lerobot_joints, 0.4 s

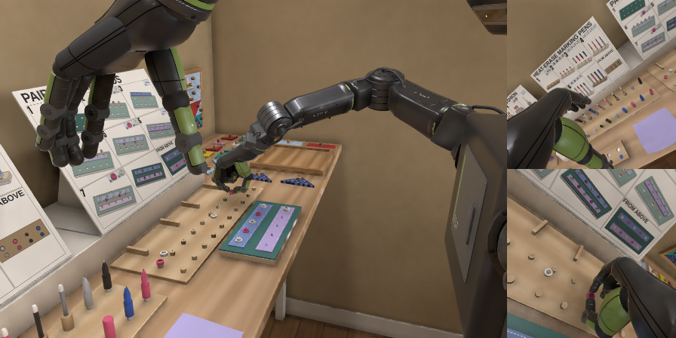R joints 109 53 -115 99 -112 56 -121, 568 -272 39, 0 0 -100, 100 -6 0, 2, tips 17 34 106, 18 58 108, 7 43 68, -10 41 61, -22 40 55. L joints -4 133 33 103 119 -70 34, 424 285 327, 0 0 -100, -100 0 0, 96, tips 15 12 123, 21 -106 124, 4 -106 125, -13 -107 122, -28 -104 102. Torso joints 331. Base. Camera 214 566 435, 31 -89 -34, -94 -33 0
{"right_j1.pos": 108.9, "right_j2.pos": 53.3, "right_j3.pos": -114.8, "right_j4.pos": 99.4, "right_j5.pos": -112.2, "right_j6.pos": 55.6, "right_j7.pos": -121.2, "right_grip.pos": 2, "right_thumb_x.pos": 17.4, "right_thumb_y.pos": 33.6, "right_thumb_z.pos": 106.3, "right_index_x.pos": 18.4, "right_index_y.pos": 58.0, "right_index_z.pos": 107.6, "right_middle_x.pos": 6.5, "right_middle_y.pos": 43.3, "right_middle_z.pos": 68.5, "right_ring_x.pos": -9.9, "right_ring_y.pos": 40.7, "right_ring_z.pos": 61.1, "right_little_x.pos": -21.6, "right_little_y.pos": 40.2, "right_little_z.pos": 55.5, "left_j1.pos": -3.6, "left_j2.pos": 133.4, "left_j3.pos": 33.5, "left_j4.pos": 102.8, "left_j5.pos": 119.1, "left_j6.pos": -69.6, "left_j7.pos": 34.4, "left_grip.pos": 100, "left_thumb_x.pos": 15.0, "left_thumb_y.pos": 12.0, "left_thumb_z.pos": 123.1, "left_index_x.pos": 21.1, "left_index_y.pos": -105.7, "left_index_z.pos": 124.2, "left_middle_x.pos": 4.0, "left_middle_y.pos": -106.2, "left_middle_z.pos": 125.3, "left_ring_x.pos": -12.5, "left_ring_y.pos": -106.9, "left_ring_z.pos": 121.5, "left_little_x.pos": -28.1, "left_little_y.pos": -104.4, "left_little_z.pos": 102.2, "t1.pos": 331.0, "forward.pos": 0.0, "left.pos": 0.0, "turn_left.pos": 0.0}

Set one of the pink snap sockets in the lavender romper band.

{"right_j1.pos": 111.2, "right_j2.pos": 57.1, "right_j3.pos": -114.3, "right_j4.pos": 112.2, "right_j5.pos": -116.3, "right_j6.pos": 62.8, "right_j7.pos": -111.4, "right_grip.pos": 0, "right_thumb_x.pos": 17.6, "right_thumb_y.pos": 35.3, "right_thumb_z.pos": 105.7, "right_index_x.pos": 18.3, "right_index_y.pos": 57.4, "right_index_z.pos": 106.9, "right_middle_x.pos": 6.4, "right_middle_y.pos": 43.3, "right_middle_z.pos": 68.9, "right_ring_x.pos": -10.0, "right_ring_y.pos": 40.8, "right_ring_z.pos": 60.8, "right_little_x.pos": -21.4, "right_little_y.pos": 40.2, "right_little_z.pos": 55.4, "left_j1.pos": -3.7, "left_j2.pos": 133.4, "left_j3.pos": 33.5, "left_j4.pos": 102.7, "left_j5.pos": 119.1, "left_j6.pos": -69.6, "left_j7.pos": 34.4, "left_grip.pos": 100, "left_thumb_x.pos": 15.0, "left_thumb_y.pos": 12.0, "left_thumb_z.pos": 123.1, "left_index_x.pos": 21.1, "left_index_y.pos": -105.6, "left_index_z.pos": 124.2, "left_middle_x.pos": 4.0, "left_middle_y.pos": -106.2, "left_middle_z.pos": 125.3, "left_ring_x.pos": -12.6, "left_ring_y.pos": -106.9, "left_ring_z.pos": 121.5, "left_little_x.pos": -28.2, "left_little_y.pos": -104.4, "left_little_z.pos": 102.2, "t1.pos": 331.0, "forward.pos": 0.0, "left.pos": -0.1, "turn_left.pos": 0.0}
